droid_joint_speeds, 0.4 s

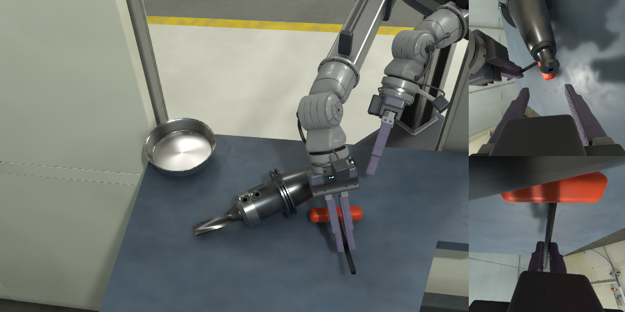R joints -30 147 207 28 -59 145, 761 350 50, 24 61 -76, -86 49 13, 8. L joints 2 2 9 -27 -46 -49, 624 272 78, 68 35 -64, -52 -38 -76, 55. Torso joints 692. Camera 1184 697 930, -34 -55 -76, -81 59 -6

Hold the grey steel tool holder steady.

[0.15, 0.008, 0.005, 0.54, 0.30, -1.66, 0.99, 0.00, 0.000, 0.000, 0.00, 0.00, 0.00, 0.31, 0.000]
